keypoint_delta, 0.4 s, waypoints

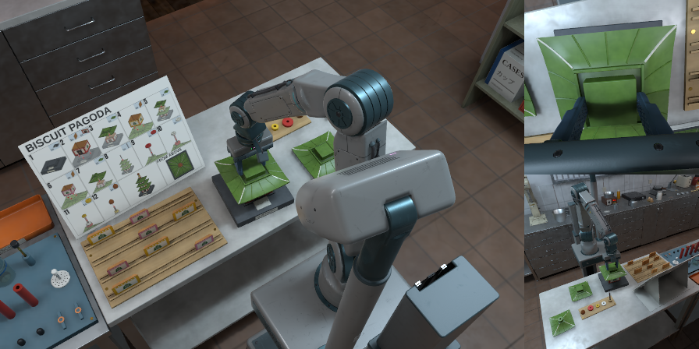R -39 1070 784, 0 100 1, -89 0 -46, 58. Base. Camera 1195, -1 82 58, 100 1 0

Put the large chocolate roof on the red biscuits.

R500513501496500497504500501 B500500500
